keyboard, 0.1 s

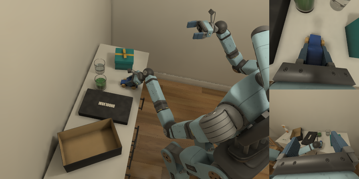R 403 745 1007, -98 7 -18, -18 2 98, 94. L 68 1177 947, -70 71 12, 17 0 99, 36. Camera 2021, 7 80 60, 100 -9 0

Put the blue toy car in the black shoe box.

L> r9 s1 x6
